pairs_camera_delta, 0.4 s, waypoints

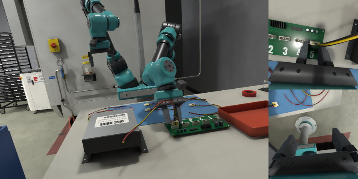R -159 -134 800, 11 96 26, -99 13 -8, 94. L 137 105 555, 15 95 -28, -99 13 -9, 27. Camera 1142, -11 -96 -26

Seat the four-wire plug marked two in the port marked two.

L: position x=-3 y=-15 z=+7 rotation rx=+0.1 ry=-0.1 rz=+0.1
